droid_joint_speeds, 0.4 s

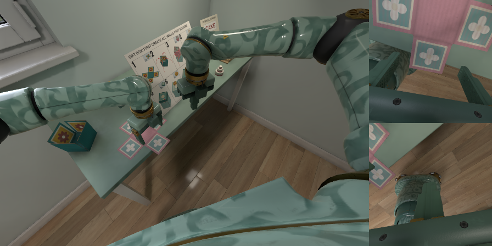R joints 103 39 -101 107 -118 97 -151, 467 -166 959, 0 0 -100, 14 -99 0, 0. L joints 91 12 -101 89 111 -92 144, 459 10 877, -1 0 -100, 62 -79 -1, 95. Torso joints 316. Base. Head -18 54. Camera 144 -23 1341, 55 -18 -81, -31 -95 0

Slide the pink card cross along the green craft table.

[0.00, 0.00, 0.00, 0.00, 0.00, 0.00, 0.00, 1.00, -0.25, -0.06, -0.06, -0.20, -0.29, 0.19, -0.13, 0.14, 0.000, 0.000, 0.000, 0.000, 0.00, 0.00]
